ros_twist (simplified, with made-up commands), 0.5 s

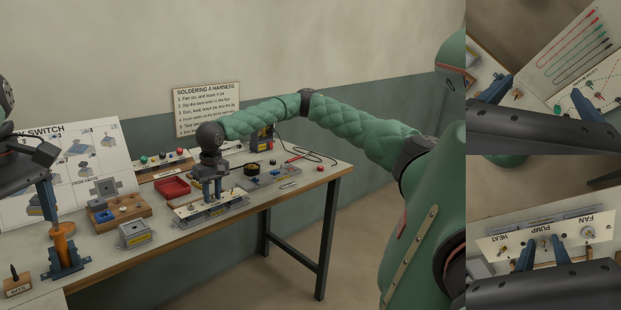R 658 -221 54, 0 0 -100, 57 82 0, 31. L 754 313 262, 0 0 -100, 0 100 0, 110. Base. Camera 324 563 535, 30 -88 -37, -95 -31 -1

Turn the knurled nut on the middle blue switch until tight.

right_twist: {linear: {x: 0.000, y: 0.000, z: 0.000}, angular: {x: 0.01, y: -0.01, z: 2.05}}
right_gripper: {position: 0.031}
left_twist: {linear: {x: 0.000, y: 0.000, z: 0.000}, angular: {x: 0.00, y: 0.00, z: 0.00}}
left_gripper: {position: 0.110}
cmd_vel: {linear: {x: 0.000, y: 0.000}, angular: {z: 0.000}}
